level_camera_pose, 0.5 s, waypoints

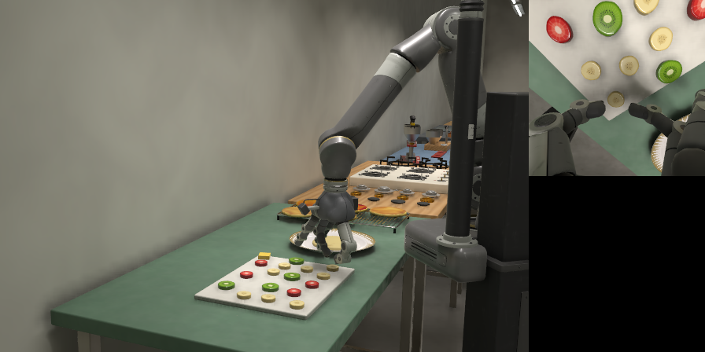R 175 469 1492, -1 100 1, -42 -2 91, 35, tips 0 -30 158, 30 125 157, 0 28 160, -30 125 157. Base. Camera 510, 0 17 99, 100 -1 0
R544617623499600501458498591035t500500500i500500500m500500500r500500500 B500500500

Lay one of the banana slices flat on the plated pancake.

R544622623499600501458498591036t500499500
